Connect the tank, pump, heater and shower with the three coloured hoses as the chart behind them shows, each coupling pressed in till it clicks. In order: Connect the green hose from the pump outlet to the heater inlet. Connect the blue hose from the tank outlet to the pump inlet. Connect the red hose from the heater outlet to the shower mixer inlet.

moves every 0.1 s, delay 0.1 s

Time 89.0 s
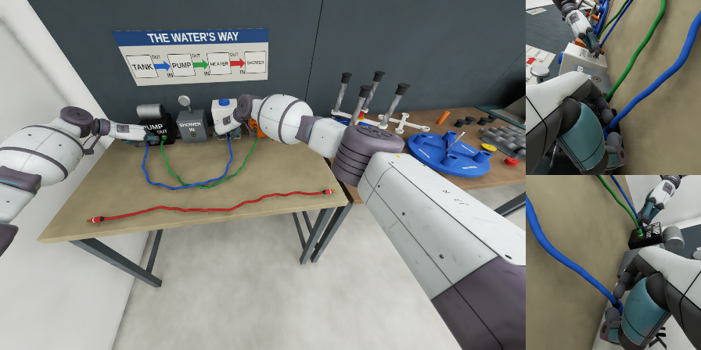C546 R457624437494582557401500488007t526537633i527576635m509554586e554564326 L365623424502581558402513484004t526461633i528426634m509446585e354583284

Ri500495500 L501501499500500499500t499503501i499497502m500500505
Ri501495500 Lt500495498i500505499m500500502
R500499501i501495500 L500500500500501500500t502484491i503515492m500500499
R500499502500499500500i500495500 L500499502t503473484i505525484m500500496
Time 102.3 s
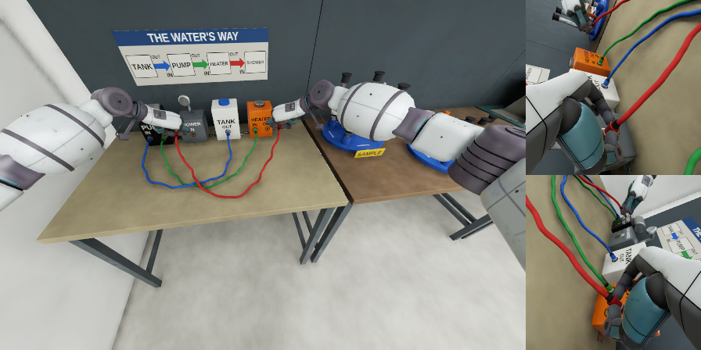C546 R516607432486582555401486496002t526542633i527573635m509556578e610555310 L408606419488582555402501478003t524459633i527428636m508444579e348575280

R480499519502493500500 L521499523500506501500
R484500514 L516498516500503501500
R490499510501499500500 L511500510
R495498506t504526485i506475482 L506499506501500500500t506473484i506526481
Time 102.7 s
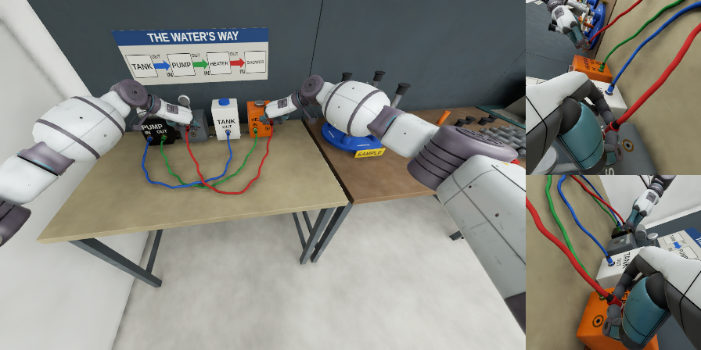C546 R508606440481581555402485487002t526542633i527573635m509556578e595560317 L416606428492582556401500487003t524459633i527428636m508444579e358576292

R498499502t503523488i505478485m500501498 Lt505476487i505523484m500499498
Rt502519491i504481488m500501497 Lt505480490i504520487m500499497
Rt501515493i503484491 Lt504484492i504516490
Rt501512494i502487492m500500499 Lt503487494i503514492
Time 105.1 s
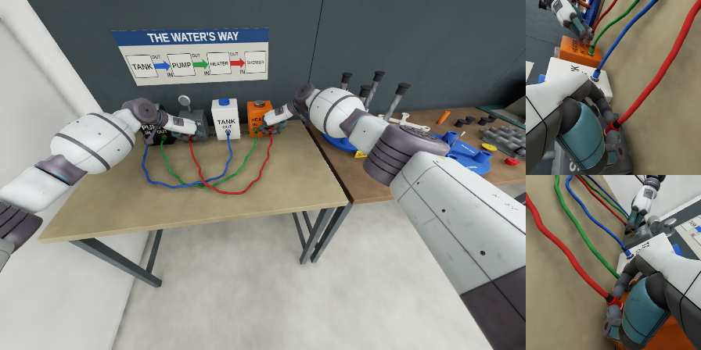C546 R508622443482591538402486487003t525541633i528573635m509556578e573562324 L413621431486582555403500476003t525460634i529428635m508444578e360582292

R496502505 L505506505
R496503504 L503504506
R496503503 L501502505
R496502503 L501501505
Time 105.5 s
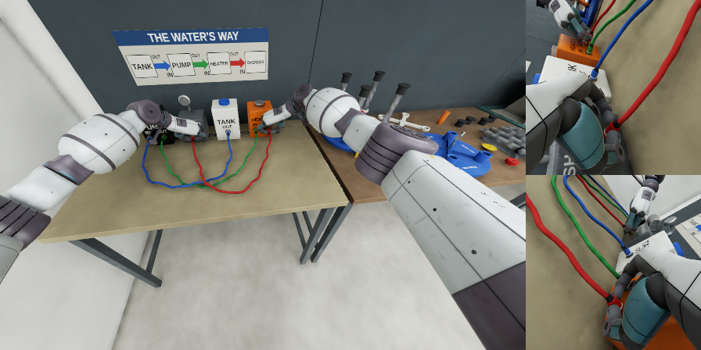C546 R506623445482591538402486487003t525541633i528573635m509556578e567562325 L415622433486582555403500476003t525459634i529428635m508444578e363583294

R497501504 L500501505
R499500505 L499500505
R501498506502500500500t501514494i502485491 L498497504500502500500
R502497506505499500500t501517492i503483489 L497495504500505500500t503483492i502516489
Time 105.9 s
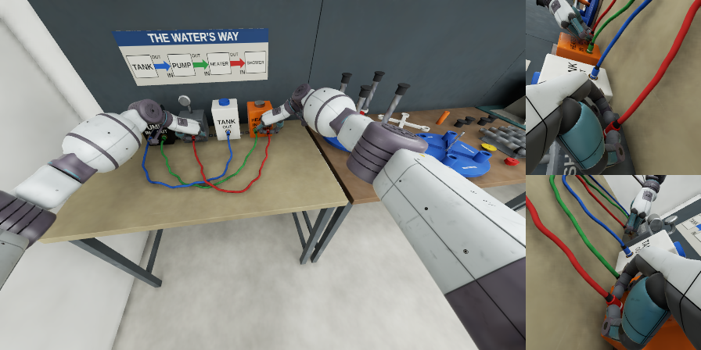C546 R505623446482591538402486487003t527541633i528573635m509556578e564562326 L415622435486582555403500476003t526460634i529428635m508444578e364583295

R502498507507499501500t501520490i504480487 L497495505500507500500t503480490i503519487
R501499505507498501500t501518492i504483489 L497496505500508500500t503477488i504521485
R501498504507498501500t500521490i504481487 L497496505500508499500t502475486i506524484
R501497503506499501500t501523488i505478485 L497497505500507499500t501472484i506526482e505495507
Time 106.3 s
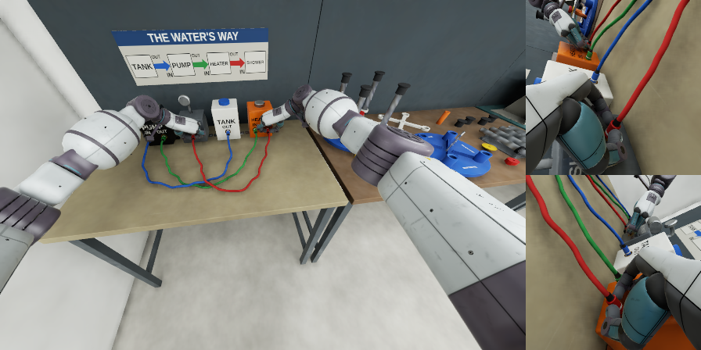C546 R505623448480586547402487483003t527541634i527573635m509556578e568564324 L415621435493583556401500488003t529460634i527428635m508444578e366583297

Rt501526485i506476483 Lt500471483i506527481
R501497502t501529483i505473480
hold
hold
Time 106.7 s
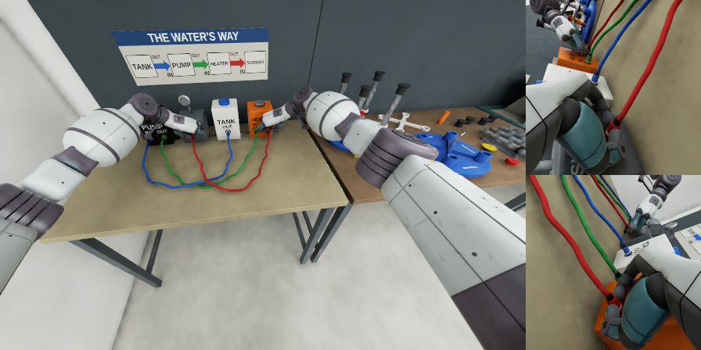C546 R505623448479585549403487482003t528541634i527573635m509556578e570565324 L415621436495583556400500492003t530459634i527428635m508444578e367582299

hold
R501498500501500501500t500517492i503484491 L499498500t499483491i503516490
Rt500502499i500498499 L499499499501499500500t500498499i500502499
R500499498501501500500t500499500i498501500 L499500499501498500500t500501500i500499500
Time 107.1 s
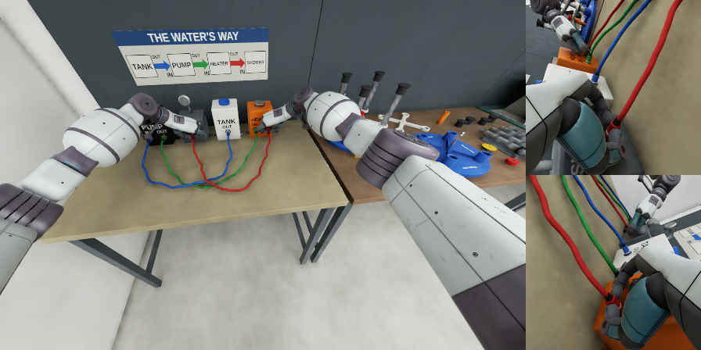C546 R506622448479584550403486482003t529541634i535572635m509556578e570565323 L415621436495583556400500491003t530459634i527428635m508444578e366582298

R500501496502502500500e517501496 L499501498
R500502494503503500500t500499500i498501500 L500503494500497500500t500501500i500499500
R502504491503504501500i499501500 L501504491500496500500t500501500
R502504487503504501500t501497499i499503499 L501505488501496500500t501504499i500497499
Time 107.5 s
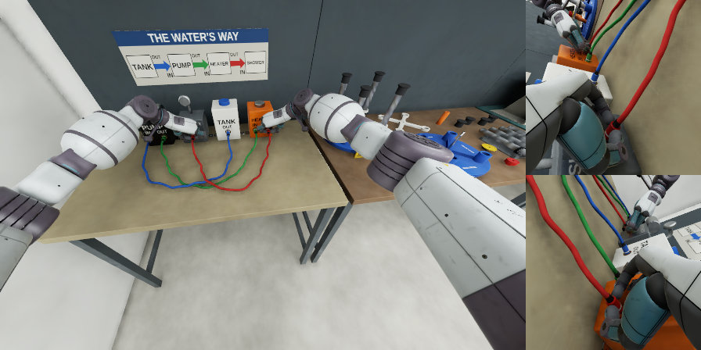C546 R506623447481583553402487485006t528539634i528574635m509556578e576566322 L415622434493582556401500487006t530461634i527426636m508444578e365582297

R502503487502503501500t497507497i499495498m500498514 L501504489501497500500t495494497i500504498m500502515
R501501491t498517493i501486493m500498511 L501502491t496484493i502513494m500502512
R500500495t500525488i504479489m500499505 L501500496t498475488i504521489m500501506
R500500498500500500500t502522488i504481488m500500496 Lt498503502i499497502m500499505
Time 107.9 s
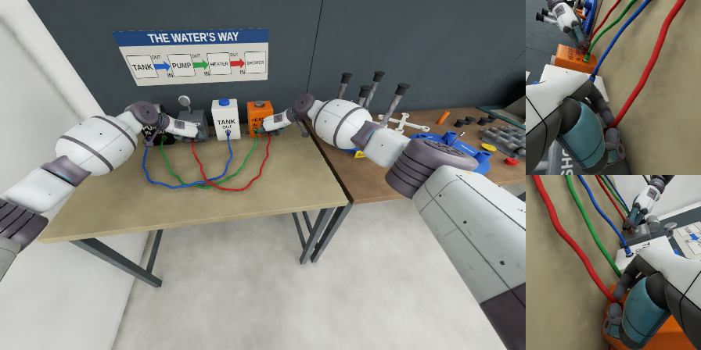C546 R507624443482581555402486489000t525545632i527571634m509554589e587568319 L415623431491582557401500484000t526456632i527429634m508446589e362583292

Rt502521488i504480488m500500496 Lt500493497i502509497m500500502
R501499500501499500500t503524486i505477486m500500496 L499499500500501500500t501483491i503518490m500500499
R500499502t503526483i505474483m500500496 L499500502t503474485i505525484
R500500504500498500500t503527483 L499500504500502500500t503477487i504522486m500500496
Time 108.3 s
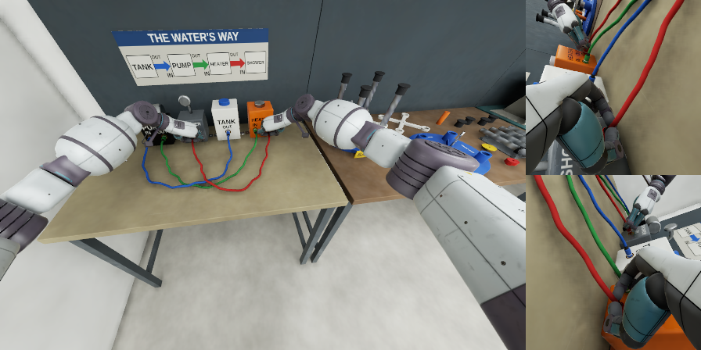C546 R506624443482581556402487488000t526546632i528570634m509554582e587568319 L415623431492582557401500485000t526454632i529431634m509446589e362584293

R500499507500497500500t503525485i505476485m500501497 L499500506500503500500t501481490i502519489m500500496
R499499509501496500500t503527483i505474482m500501498 L498499509500504500500t501485493i502515492m500500496
R499500511501496500500 L498499511500504500500t501483491i503517490m500500496
R500500513501496500500m500501499 L498500512500504500500t502480489i504520488m500500496
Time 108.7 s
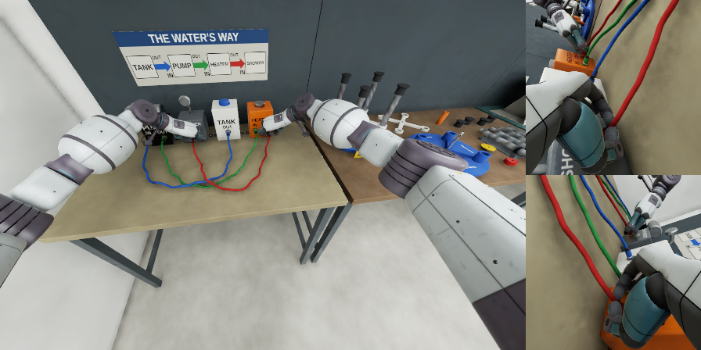C546 R506624444479581555402487483000t526547632i528570634m509555579e584569320 L415623432494582557401500490000t526454632i529431634m509446584e363584295

R499500514501496500500 L498501514500504500500t502477487i503522486m500500496
R498501514501497500500 L498501516500504500500t502474485i504524484
R497501515501497500500 L499501515500504500500t503473484i505525483m500499498
R497501517501496500500 L499500517501504500500t503473485i505525484m500498498
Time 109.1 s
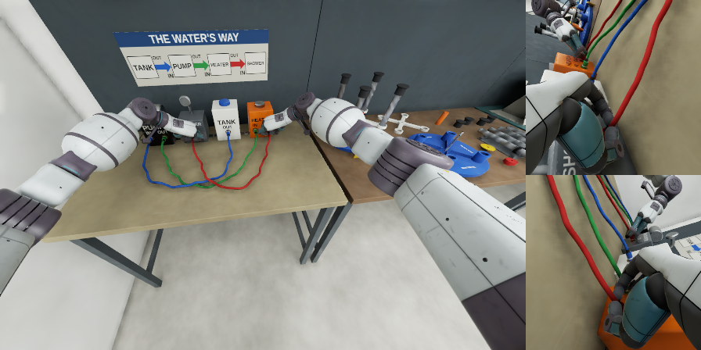C545 R506624446476580555404487477000t526547631i528570633m509556579e578569322 L414623434497582557400500495000t526454631i528431633m509446580e366584298

R496501519500497500500 L499501519500504500500
R496500518500498500500 L499500519
R497499516500500500500t502526486i505475485 L499500518
R498499511499504500500 L499500512500496500500
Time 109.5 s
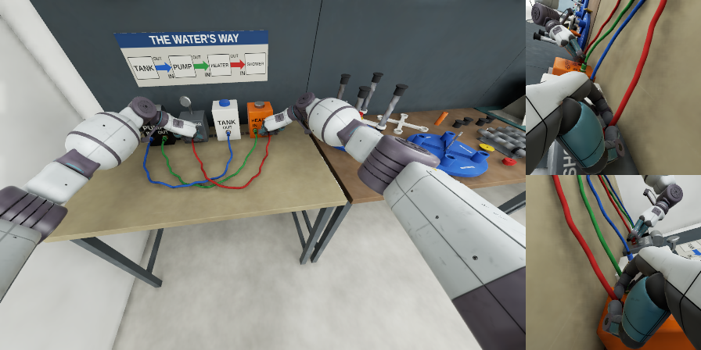C545 R506625448474580554405487473000t527547630i528570632m509556579e572569324 L414624435500582557400500500000t527454630i528431632m509444579e368584300

R499499505499508500500e520496497 L500500505500492500500
R499499500498509500500 L501500500500491500500
R500499497498508500500 L502501497500492499500t502474486
R499500500t501518491i503483491m500499503 L501501501t501482490i503516490m500501503
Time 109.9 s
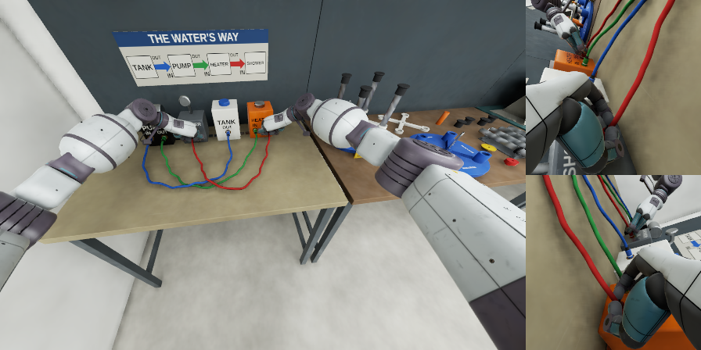C546 R506624444480581556402487484000t526547631i527570634m509556579e584569320 L414623432493582557401500489000t526454632i528431634m509444579e363584294

R498500504t499500500i500500498m500498509 L500501505499498500500t499500500i500500498m500502509
R499499505t498488502i498512501m499500510 L500500506t498512502i498487501m500501508
Rt498485502i498514501m499500508 Lt498514503i498485502m500502510
R499499503500501500500t498485503i497514502m500500507 L500499504t498515502i498485502m500500507
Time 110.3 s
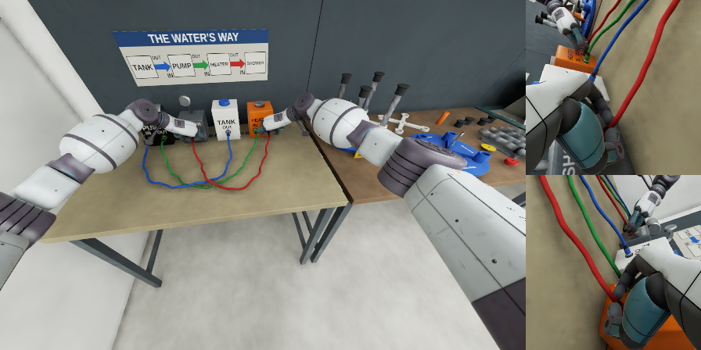C546 R506624445481581555402486485009t525538633i526579634m508555588e583568320 L414623433493582557401500487009t525462633i526421634m509446588e364584295

R500497500t499493501i499505501 L500497500t499506500i499494501
R503487495t500499499 L500486494t500501499i500499500
R506476490t500502499 L500476489t500498500i500502500e487488493
R509466484i500499500e532482493 L501466482
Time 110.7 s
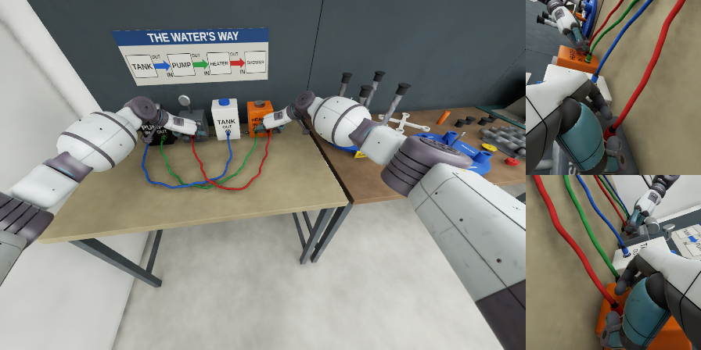C546 R507621444481581556402487486017t524532633i525585635m509554593e585567319 L415620432492582557401500487018t524468633i526415635m509446592e364583294

R511461478e538478490 L500461476t500499500
R513461474e540478487 L500460472
R512464472e537479487 L499464471
R510471475 L499472474500500499500
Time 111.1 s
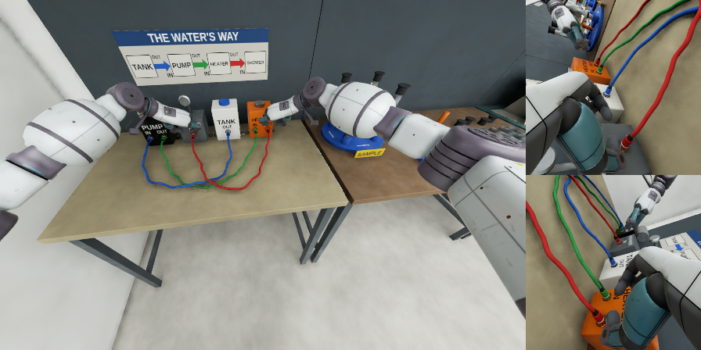C546 R512603433482581556402487487016t524533633i525584635m509554593e603557314 L414602421492582557401500487016t524467633i526416635m509446593e353574287

R508479480499500501500 L499478479
R506486487 L499486486
R504492493 L499492492499500500500
R502496497 L499497497
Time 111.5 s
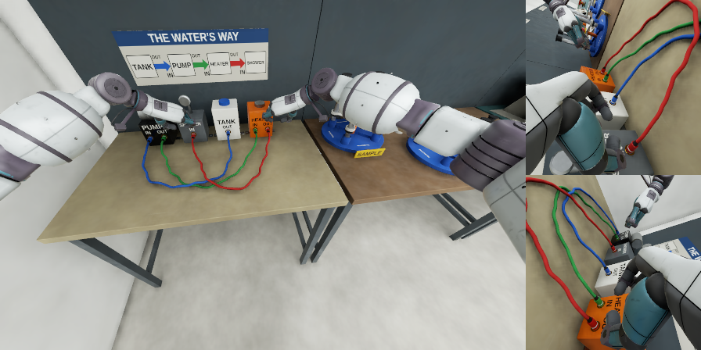C546 R514597427481581556402486487016t524533633i525584635m509554593e610553311 L414596414492582557401500487016t524467633i526416635m509446593e349572283

hold
hold
L501499500
hold
hold
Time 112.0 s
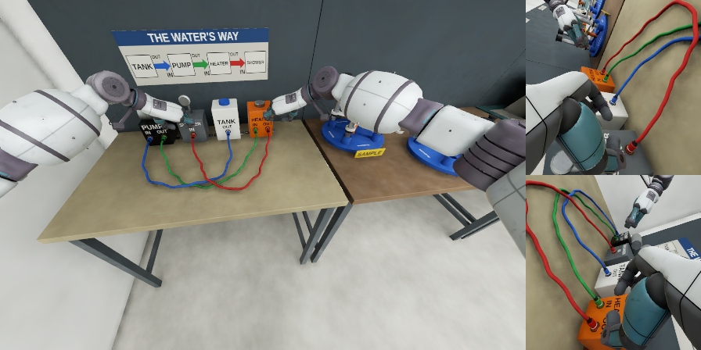C546 R515596426481581555402486487016t524533633i525584635m509554593e611553310 L414595413492582557401500486016t524467633i526416635m509446593e348571282

hold
hold
hold
hold
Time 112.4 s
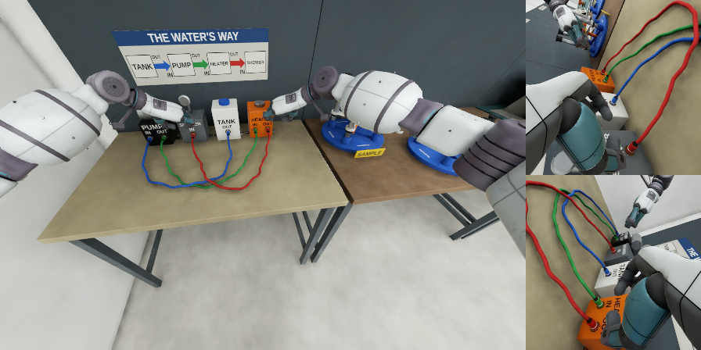C546 R515596427481581555402486487016t524533633i525584635m509554593e611553310 L414595413492582557401500486016t524467633i526416635m509446593e348571282

hold
hold
hold
hold
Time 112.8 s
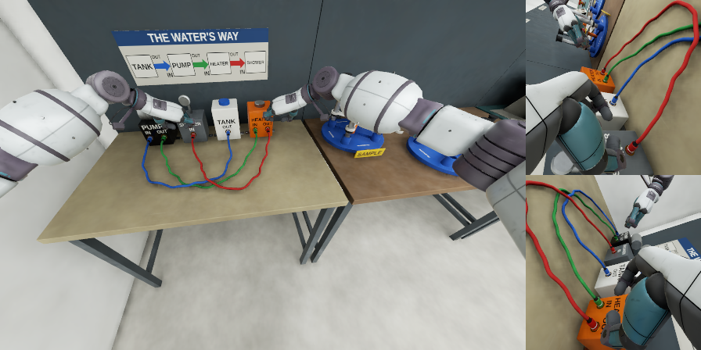C546 R515596427481581555402486487016t524533633i525584635m509554593e611553310 L414595413492582557401500486016t524467633i526416635m509446593e348571282

done
